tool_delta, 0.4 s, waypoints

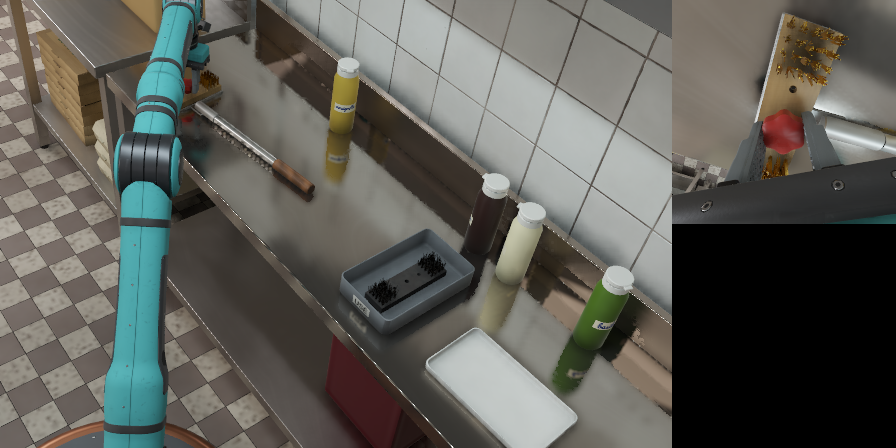R -269 1162 1654, 0 100 0, 97 0 -25, 36. Camera 1210, 7 70 71, 100 -10 0

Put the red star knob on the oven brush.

R500500501500500534490
